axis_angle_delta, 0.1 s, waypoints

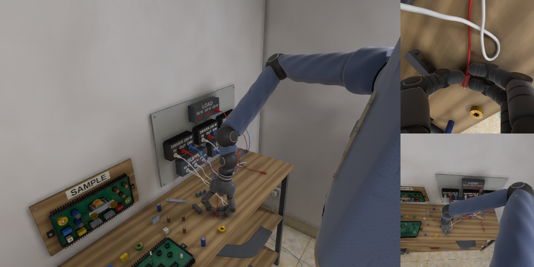R 606 -116 6, 14 16 -98, -84 -51 -20, 5, tips 0 -16 158, 15 11 160, -15 12 160. Base. Camera 113 538 750, 60 -70 -40, -77 -63 -6

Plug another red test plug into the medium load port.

position: 0.0 0.0 0.0; gripper: 0.4; thumb: 0.0 0.1 -0.1; index: 0.0 -0.3 0.0; middle: 0.0 0.0 -0.1
base: 0.0 0.0 0.0
